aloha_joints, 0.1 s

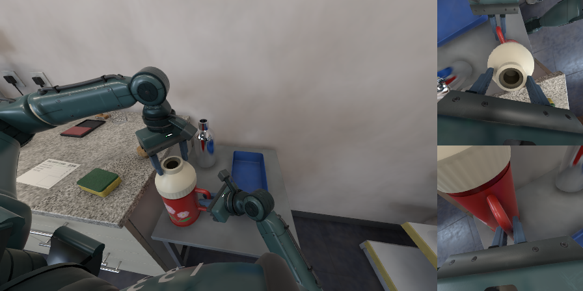R joints 14 -2 -44 107 35 -70 153, 365 160 100, 18 80 -58, 97 -22 0, 13. L joints 99 63 -83 126 102 -100 127, 351 240 263, 0 0 -100, -89 46 0, 69. Torso joints 334. Base. Head 18 38. Camera 111 27 555, 75 24 -62, 31 -95 0
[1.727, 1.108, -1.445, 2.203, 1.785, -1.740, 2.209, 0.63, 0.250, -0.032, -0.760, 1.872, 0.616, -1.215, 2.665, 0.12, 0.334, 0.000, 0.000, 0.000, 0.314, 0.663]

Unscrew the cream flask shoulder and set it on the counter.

[1.730, 1.108, -1.448, 2.202, 1.787, -1.739, 1.719, 0.63, 0.253, -0.033, -0.758, 1.869, 0.621, -1.219, 2.666, 0.00, 0.334, 0.000, 0.000, 0.000, 0.313, 0.663]
